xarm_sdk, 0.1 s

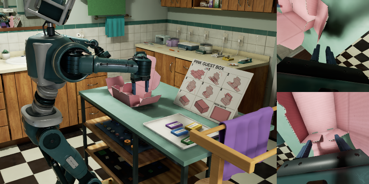R 499 -102 89, 1 0 -100, 100 -2 1, 77. L 513 276 141, 39 -45 -81, -11 84 -52, 20. Base. Camera -438 -1459 641, 53 78 -32, 83 -56 0
right.set_servo_cartesian([498.5, -102.0, 88.8, 179.2, -0.1, 88.7])
right.set_gripper_position(595)
left.set_servo_cartesian([513.3, 275.9, 141.1, -147.0, 15.9, -162.2])
left.set_gripper_position(157)
base.move(0.0, 0.0, 0.0)

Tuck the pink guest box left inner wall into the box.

right.set_servo_cartesian([496.6, -101.9, 82.7, 179.6, -0.1, 88.7])
right.set_gripper_position(597)
left.set_servo_cartesian([524.4, 300.6, 88.2, -137.3, 8.0, -157.7])
